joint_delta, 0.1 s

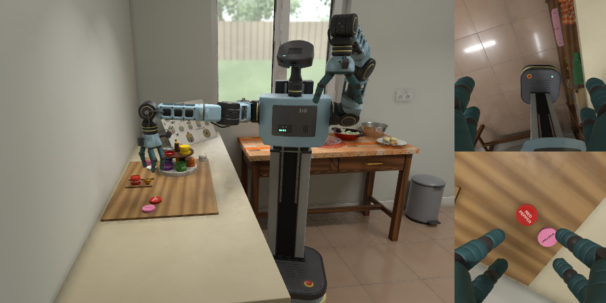R joints 98 0 88 75 82 94 55, 445 -551 172, -2 0 -100, 64 76 -1, 51, tips 19 -34 131, 19 34 131, -19 34 131, -19 -34 131. L joints 146 2 -138 41 -25 111 -64, 498 115 454, 0 0 -100, 0 -100 0, 112, tips 19 66 131, 19 -66 131, -19 -66 131, -19 66 131. Torso joints 642. Base. Camera 1590 -65 605, -94 -16 -30, -16 99 0

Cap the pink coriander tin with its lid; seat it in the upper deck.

R444560548328546443532499t500500500i500500500m500500500r500500500 L501500500501500501500500 B500500500
